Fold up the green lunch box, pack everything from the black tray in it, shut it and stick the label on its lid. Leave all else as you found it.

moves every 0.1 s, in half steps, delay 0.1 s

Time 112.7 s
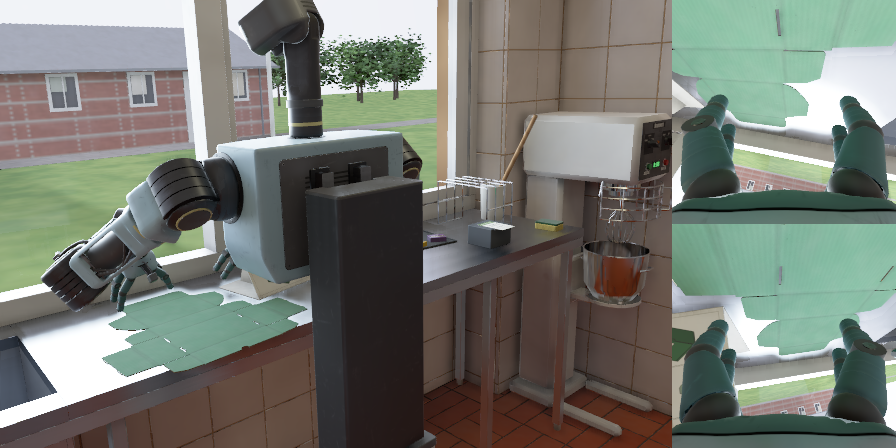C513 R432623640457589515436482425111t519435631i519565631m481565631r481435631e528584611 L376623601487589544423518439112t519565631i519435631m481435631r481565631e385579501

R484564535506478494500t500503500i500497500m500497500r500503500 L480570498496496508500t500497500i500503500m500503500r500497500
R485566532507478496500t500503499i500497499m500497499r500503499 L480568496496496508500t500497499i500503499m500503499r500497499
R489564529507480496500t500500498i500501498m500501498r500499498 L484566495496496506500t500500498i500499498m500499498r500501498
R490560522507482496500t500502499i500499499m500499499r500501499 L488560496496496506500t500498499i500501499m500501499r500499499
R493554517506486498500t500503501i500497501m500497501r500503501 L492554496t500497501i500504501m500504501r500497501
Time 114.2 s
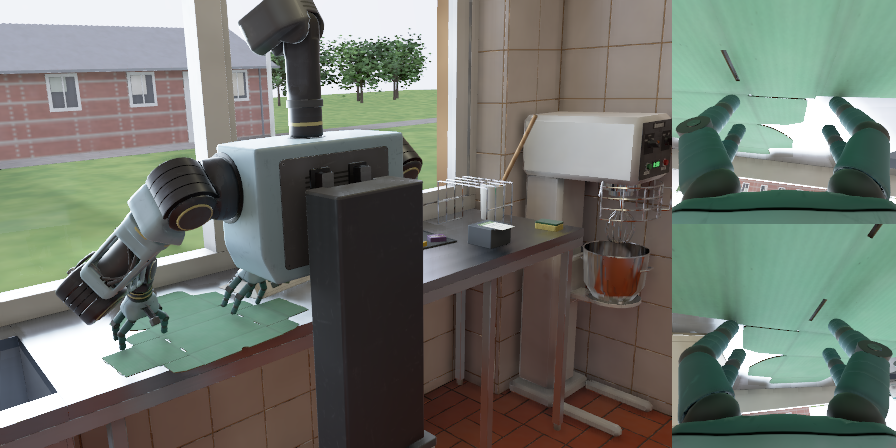C513 R432647643459590513451490414094t518444631i519554631m481554631r481446631e528587607 L375647596479590539423510437094t518556631i519446631m481446631r481554631e390586497

R572502417498508501500 L558502434499508498500
R573502415498508501500 L560502434501508497500
R567502423498508501500 L556502439501508497500t501499501
R557502437t501501501 L546502449
R537502458496504499500t501502501 L531502467499504498500t501498501
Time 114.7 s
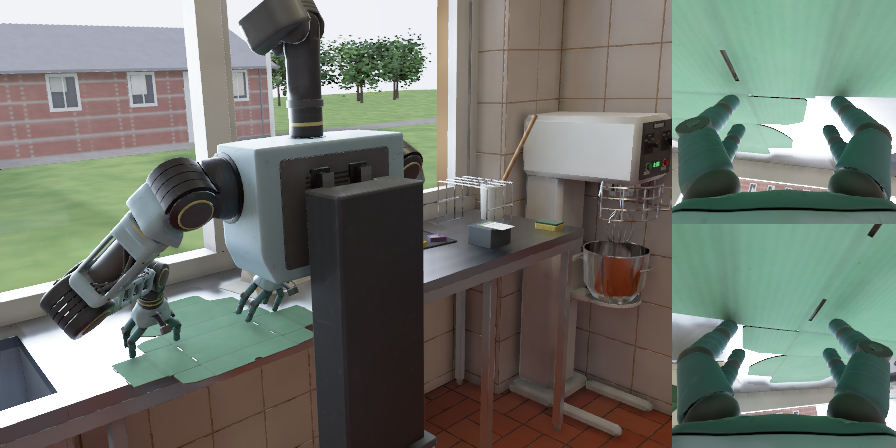C513 R446647628459590516446490416094t518444630i519555631m481555631r481445631e544589604 L386647584481589541420510441094t519556631i519446631m481446631r481555631e389587485

R520502477
Lt501498500
hold
Rt501503501 Lt501497500
Lt501497501
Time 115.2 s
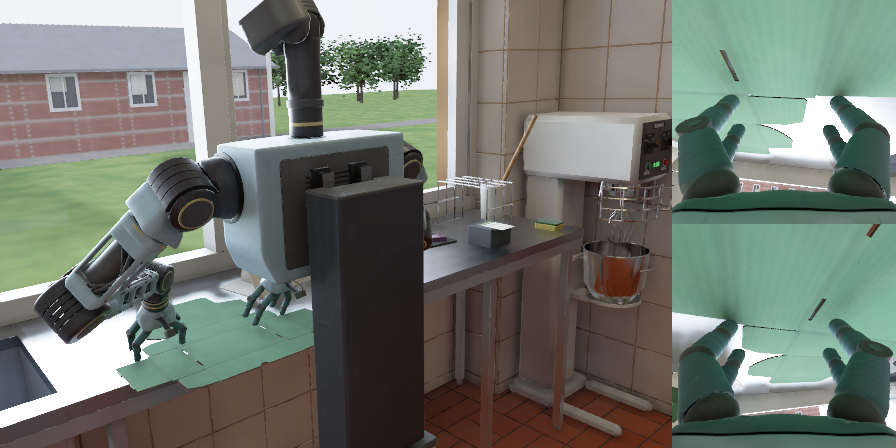C513 R449647624460590516445490417094t519444631i519555631m481555631r481445631e547589603 L389647581482590540419510442094t519556631i519446631m481446631r481555631e389587484

R501488497t500513500i500488500m500488500r500512500 L506480494500502500500t500487500i500512500m500512500r500488500
R498464501t500512500 L511442490499508504500t500487500
R490446495497504497500t500511500i500488500m500488500r500512500 L527422474497522516500t500488500i500512500m500512500r500488500
R478442478494512487500t500511500i500488500m500488500r500512500 L555434448493538530500t500488500i500512500m500512500r500488500
R469456458489518478500t500512500i500488500m500488500r500512500 L576458424489550542500t500488500i500512500m500512500r500488500
